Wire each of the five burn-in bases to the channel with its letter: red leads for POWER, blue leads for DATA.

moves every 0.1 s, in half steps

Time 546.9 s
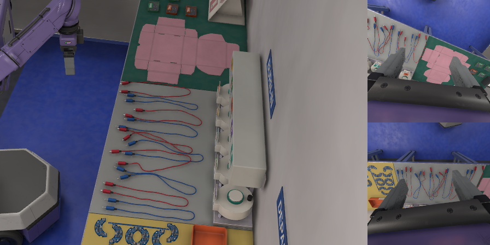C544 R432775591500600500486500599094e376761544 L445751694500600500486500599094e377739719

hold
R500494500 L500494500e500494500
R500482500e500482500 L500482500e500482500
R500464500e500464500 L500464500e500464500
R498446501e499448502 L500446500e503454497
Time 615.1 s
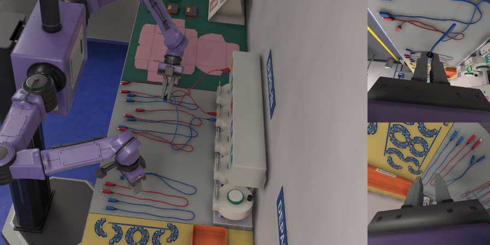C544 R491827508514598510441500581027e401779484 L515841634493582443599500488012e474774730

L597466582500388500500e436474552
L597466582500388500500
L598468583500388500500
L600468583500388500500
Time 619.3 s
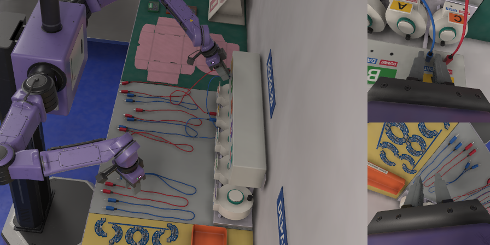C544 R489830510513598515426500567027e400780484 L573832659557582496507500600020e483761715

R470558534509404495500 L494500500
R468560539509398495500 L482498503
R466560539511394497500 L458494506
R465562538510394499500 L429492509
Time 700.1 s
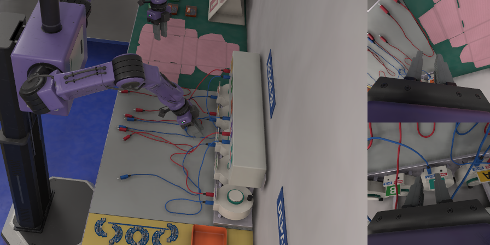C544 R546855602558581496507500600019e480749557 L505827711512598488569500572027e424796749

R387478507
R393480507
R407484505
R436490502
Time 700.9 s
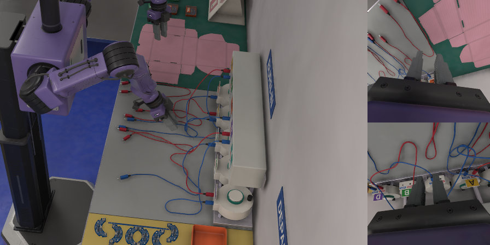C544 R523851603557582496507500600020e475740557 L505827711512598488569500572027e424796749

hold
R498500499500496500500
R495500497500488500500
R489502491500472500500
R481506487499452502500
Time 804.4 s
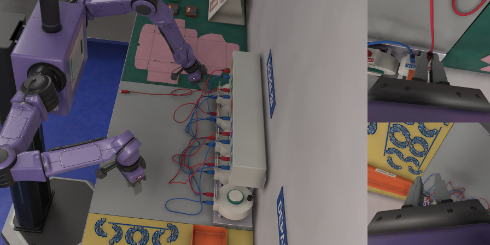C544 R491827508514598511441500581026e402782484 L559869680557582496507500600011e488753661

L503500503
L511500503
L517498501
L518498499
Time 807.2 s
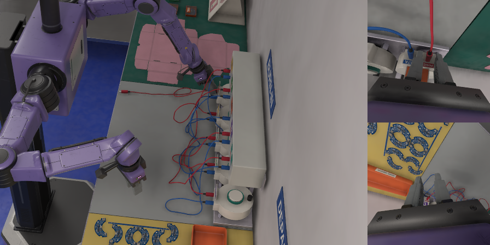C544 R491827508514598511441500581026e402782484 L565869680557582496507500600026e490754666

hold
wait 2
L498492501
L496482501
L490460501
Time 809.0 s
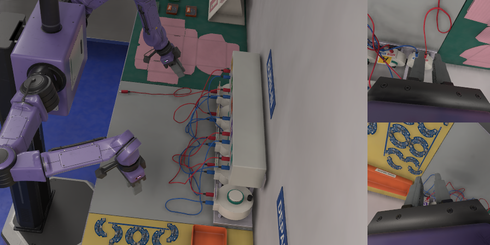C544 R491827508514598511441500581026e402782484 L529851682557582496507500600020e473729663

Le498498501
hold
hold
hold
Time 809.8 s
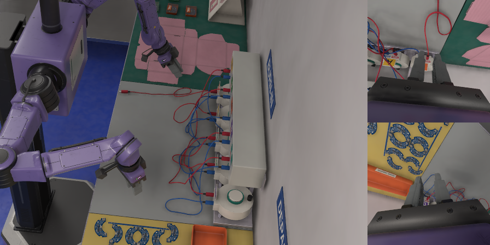C544 R491827508514598511441500581026e402782484 L527851681556582491516500599020e473728665

L449512490501574504500
L434516488502592506500
L421520488502606506500
L416520490504612507503e504508589
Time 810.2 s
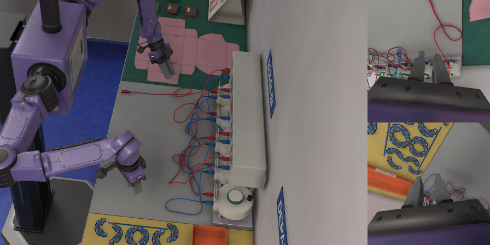C544 R491827508514598511441500581026e402782484 L516854680542584466564500577021e474727681

L414520492506614505500e508514556
L412520493506614505500e515518521
L410520493507614504500e518520503
L410520498507614504503e517518489
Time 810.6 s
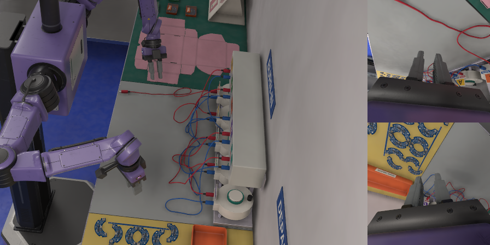C544 R491827508514598511441500581026e402782484 L501857678512586451598499522026e475730689

L411520502509614502500
L412520505508614500500
L414518505508614500500
L416518506508614498500e519518417
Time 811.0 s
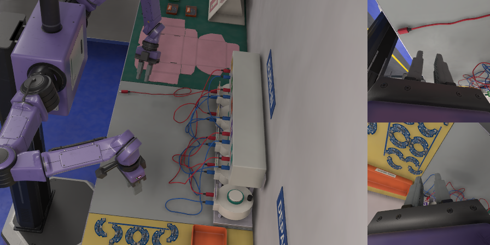C544 R491827508514598510441500581026e402782484 L486861679480589458590499457026e478732684

L419518508506614498500e514520402
L421518509505614496500e509522389
L429516509505610496500e499516404
L441516511505604494500e492508423
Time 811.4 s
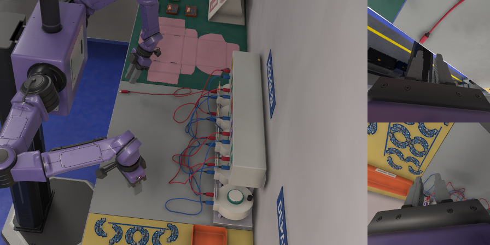C544 R491827508514598510441500581026e402782484 L475863680463590478551500414026e480735668

L459520510503588495500e495510449
L476526509501568496500e501516468
L489528505499542498500
L497526503499522498500
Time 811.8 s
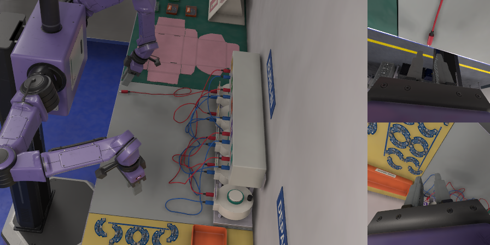C544 R491827508514598511441500581026e402782484 L469868682459591497508500400026e479737661

hold
hold
L500502500500500500500
hold
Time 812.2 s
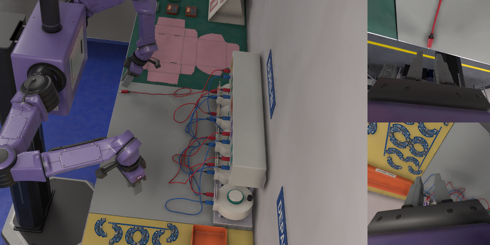C544 R491827508514598511441500581026e402782484 L469869682460591498505500400026e480739661

hold
L501502502501500502500
L501504502500500506497
L501514502500498515500
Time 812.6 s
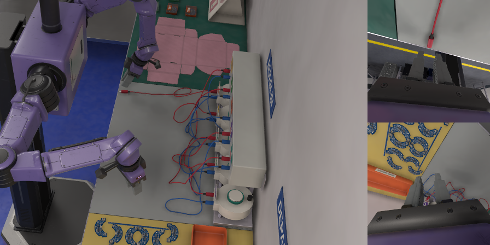C544 R491827508514598511441500581026e402782484 L469870682458591498505500400023e481739660

L502524501498496521500
L504536501499496525500
L504542501499496525500
L504542501499498519500
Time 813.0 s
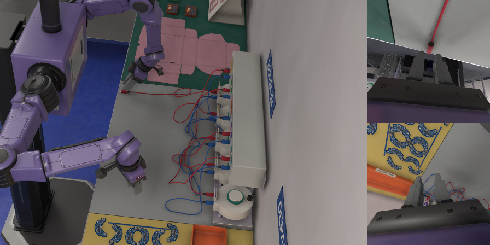C544 R491827508514598511441500581026e402782484 L470874682447585496507500400023e486749659

L500538500
L500528500
L500516500
L500508500500500500500
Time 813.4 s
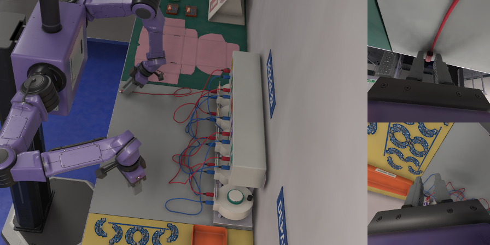C544 R491827508514598511441500581026e402782484 L470880682443582496508500400023e489756659

L502502499500500500477
L500500500
hold
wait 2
L500494500
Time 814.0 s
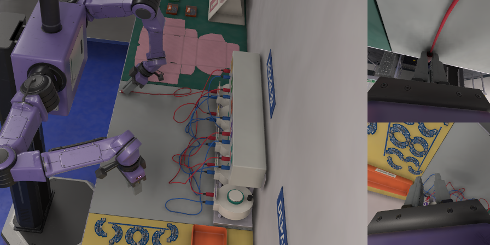C544 R491827508514598511441500581026e402782484 L470880682443582496508500400011e489756659

L500484500
L500458500
L501428498500498500500
L505396490500490500500e453410491
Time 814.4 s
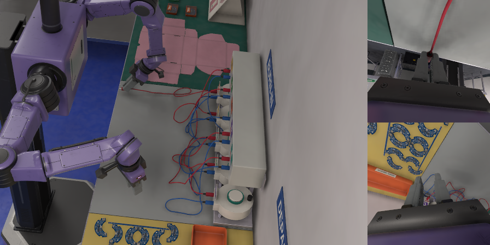C544 R491827508514598510441500581026e402782484 L470874682443582496508500400011e486751658

L514378477498480501500
L528380454499458502500
L540392430499436502500
L549418406499414502500
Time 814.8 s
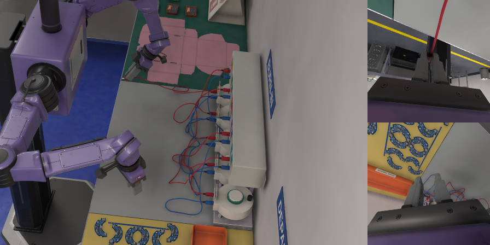C544 R491827508514598511441500581026e402782484 L474855676445582485527500404011e477735657

L553440390498398501500e459448516
L554456381498390501500e464452527
L554462381498386501500e459448537
L559466382498386501500e456448534
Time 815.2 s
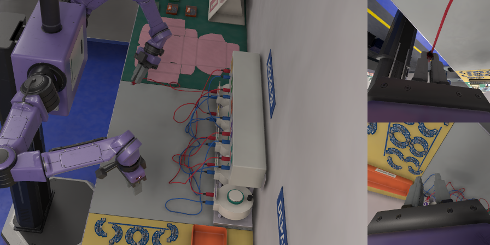C544 R491827508514598511441500581026e402782484 L483846657464582457577500436011e469727659

L568466384498386501500e451452533
L585466385498386501500e454458526
L602466386498386501500e456466515
L621466389498386501500e469476514
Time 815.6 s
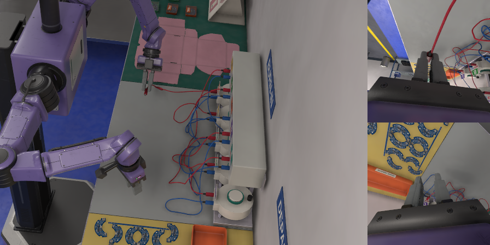C544 R491827508514598511441500581026e402782484 L496841638498582443600500496011e462720663

L637466392499384498500e485488513
L655464395499384498500e505502503
L666466400499384498500e520518482
L676470412498384501500e536536460
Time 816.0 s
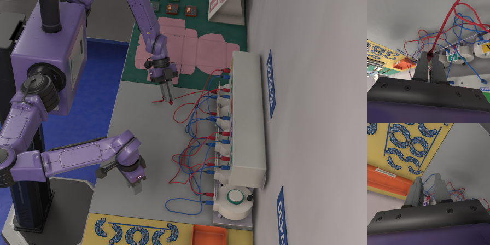C544 R491827508514598510441500581026e402782484 L520835620533582454581499558011e461719663

L679476428498386501500e548552450
L669480452498392499500e552562443
L650488472498402499500e549570440
L617494488499424498500e545566455
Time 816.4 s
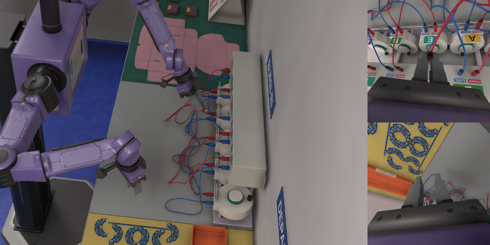C544 R491827508514598510441500581026e402782484 L549832611554582482532500595011e470729656

L588496495499446498500e543558477
L556498500499468498500
L534500500
L515500502
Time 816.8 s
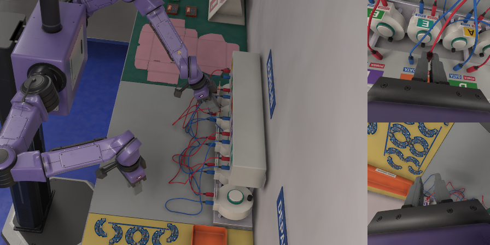C544 R491827508514598510441500581026e402782484 L561832610557582496508500600011e476736654

L506500500
hold
hold
hold
L506500500
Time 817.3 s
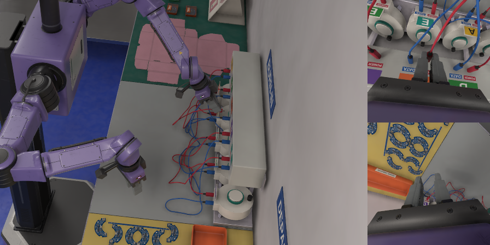C544 R491827508514598511441500581026e402782484 L562832610557582496507500600011e477737653

L515500500
L521500500
L523500499
L521500500
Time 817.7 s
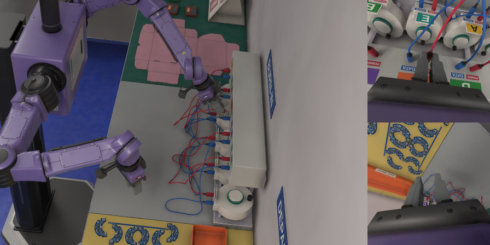C544 R491827508514598511441500581026e402782484 L565832610557582496507500600011e478739654

L518500499
L520498498
L523498499
L525498501
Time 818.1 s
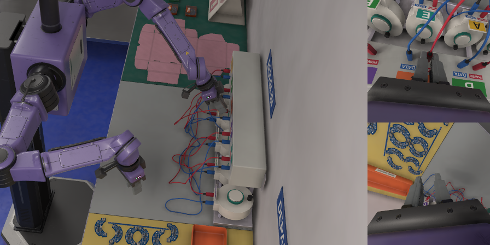C544 R490827508514598511441500581026e402782484 L568832610557582496507500600011e480741655

L532500501
L535500500500500494500
L535502500498500488500
L532502501499500490500
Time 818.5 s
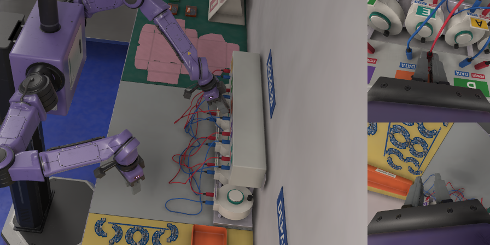C544 R490827508515598510441500581026e401782484 L569832610557582496507500600011e482744655

hold
L530502503499498496500
hold
hold
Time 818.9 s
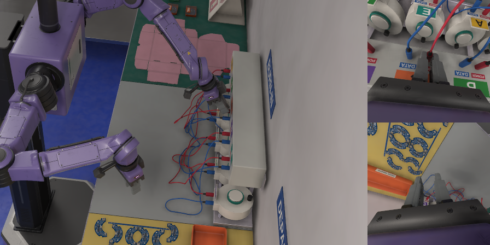C544 R489827508515598511441500581026e401782484 L569832610557582496507500600011e482744655

hold
L517500501501500496500
L504500501499500498500
L502500499
L502500499500500500510
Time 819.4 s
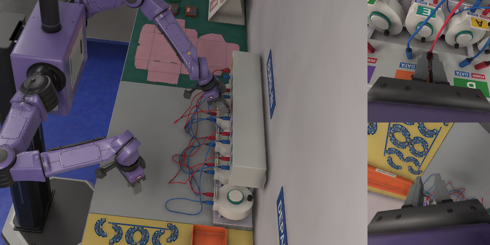C544 R491827508514598511441500581026e402782484 L569832610557582496507500600011e481742655

L502500499500500500509
hold
hold
hold
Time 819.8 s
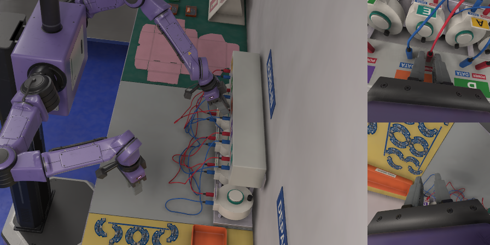C544 R491827508514598511441500581026e402782484 L570832609557582496507500600020e481743655

L494498502
L484498503e492488500
L457496504e476468497
L427492507e462448499
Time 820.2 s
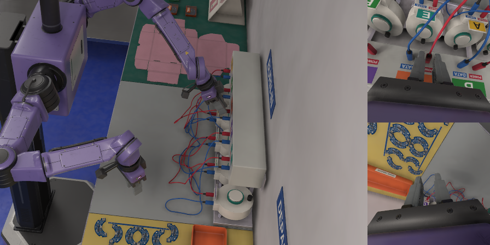C544 R491827508514598511441500581026e402782484 L566832610557582496507500600020e480741655

L393488517501502502500e442424503
L370486533501504504500e425412508
L363486564502510508500e421410528
L369490593502518512500e428416559
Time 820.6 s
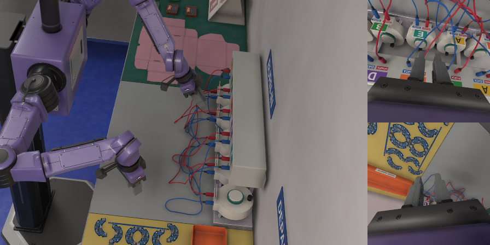C544 R491827508514598511441500581026e402782484 L545829616556583494511500599020e468727656

L391492624503524516500e452432610
L413496643503528518503e476454657
L431498652504530520500e489480702
L438500656504532522500e488508727
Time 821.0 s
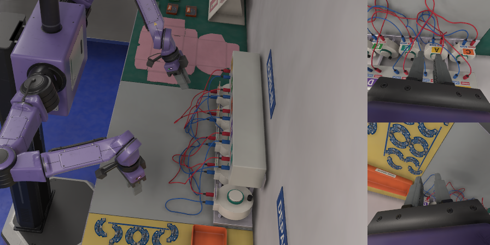C544 R491827508514598511441500581026e402782484 L531828640546588488526499596023e462717677

L443500657506532521500e472534736
L441502658508532521503e449558728
L443500657508530521500e426574706
L442502649510530518500e412580672
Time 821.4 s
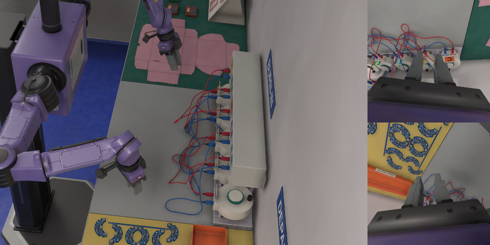C544 R491827508514598511441500581026e402782484 L521827666534593484543500590026e454724715

L456502611506524515500
L469502572505516511500
L483502543504510507500e474528537
L488500531504506505500e478528532
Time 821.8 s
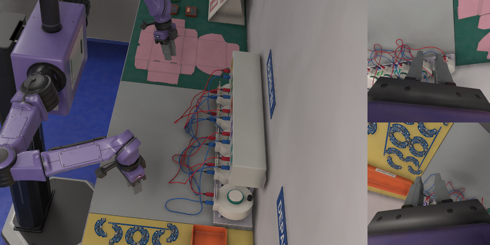C544 R491827508514598511441500581026e402782484 L516828679527595483552500585026e444734732

L485502521502510508500e480584566
L485500525502508506500e476658595
L489500534503506503500e472690596
L496500541504502501500e472666567
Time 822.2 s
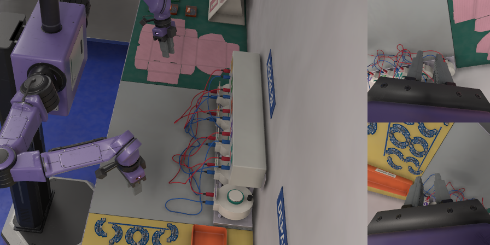C544 R491827508514598511441500581026e402782484 L514828683523596483556501583026e440754745

L494500537504502501500e475624537
L492500529505504503500e483602520
L486498538504508505500e475626514
L477500563506514507500e464646505
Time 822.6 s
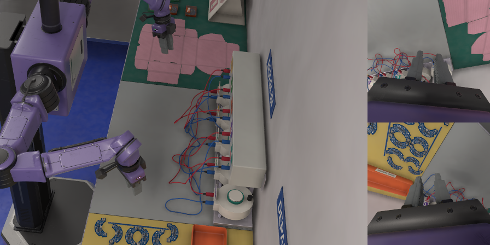C544 R491827508514598511441500581026e402782484 L512827689521597485558500581026e436775750

L469500591507518508500e451640496
L463500607509520510500e444594494
L463500605509518510500e448556493
L470498580509516508500
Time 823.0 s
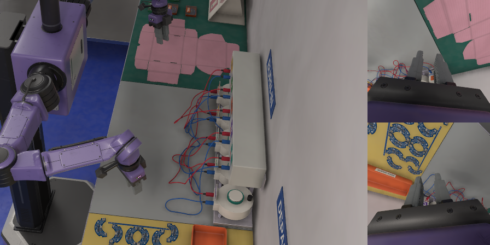C544 R491827508514598510441500581026e402782484 L507827704516598486566500575026e427795749

L482498551506510507500
L491498526
hold
hold
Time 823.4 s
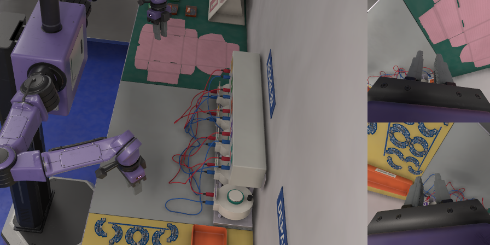C544 R491827508514598511441500581026e402782484 L505827711513598488569500572026e424798749

hold
hold
L500500500
hold
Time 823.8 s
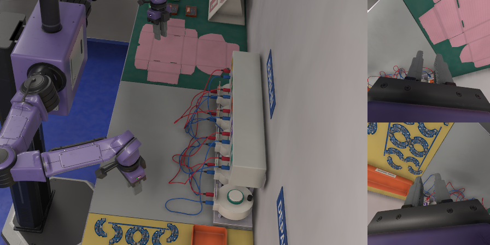C544 R491827508514598511441500581026e402782484 L505827711512598488569500572026e424797749

hold
hold
hold
hold
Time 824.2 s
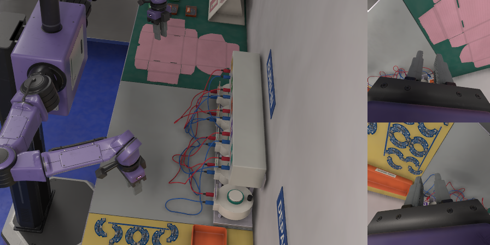C544 R491827508514598511441500581026e402782484 L505827711512598488569500572026e424797749

done
